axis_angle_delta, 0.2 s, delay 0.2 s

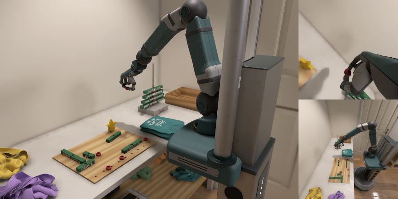R 585 -114 977, 8 -15 -99, 99 -6 9, 9, tips 18 30 106, 18 63 108, 7 44 65. Base. Camera -283 837 1371, 57 -75 -33, -80 -61 0

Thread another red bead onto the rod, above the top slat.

position: 1.0 -9.6 4.6; rotation: 0.01 -0.01 -1.00 9.2; gripper: 0.5; thumb: 0.1 0.1 0.0; index: 0.1 -0.5 -0.2; middle: 0.0 0.1 0.0
base: 0.0 0.0 0.0
